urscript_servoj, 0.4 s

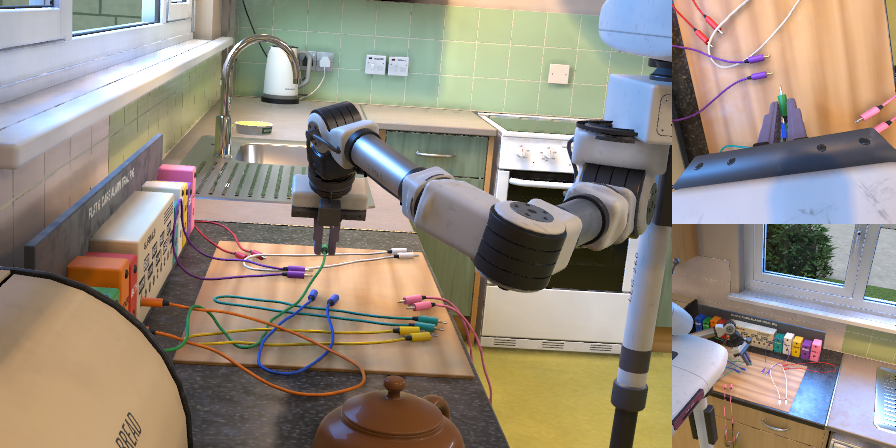R joints -61 87 76 120 71 80 30, 655 -85 82, 0 -47 -88, -100 -1 0, 10. Torso joints 629. Base. Camera 705 1407 456, -4 -97 -22, -100 3 7
servoj([-1.0705, 1.5234, 1.3203, 2.0912, 1.2396, 1.3879, 0.5290])
rq_move(231)
set_torso([0.629])
set_base([0.000, 0.000, 0.0000])

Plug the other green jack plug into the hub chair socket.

servoj([-1.1430, 1.6086, 1.3644, 2.0897, 1.4529, 1.2398, -0.0333])
rq_move(255)
set_torso([0.630])
set_base([0.000, 0.000, -0.0002])
